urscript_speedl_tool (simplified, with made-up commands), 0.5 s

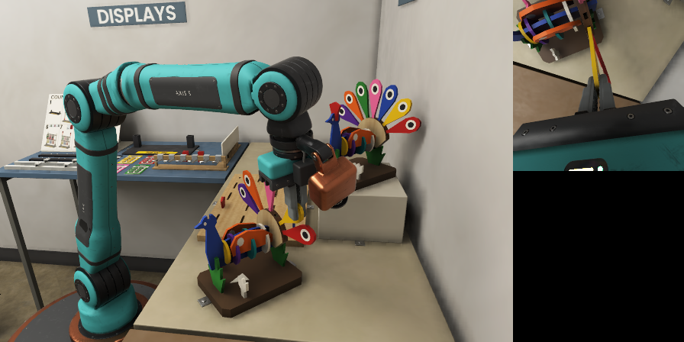R 62 296 583, 8 99 13, 89 -13 43, 5. Camera 1351, -1 35 94, 100 4 0

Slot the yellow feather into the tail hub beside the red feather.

speedl(in_tool([0.028, 0.024, 0.009, 0.17, -0.14, -0.15]), a=5)
rq_move(255)
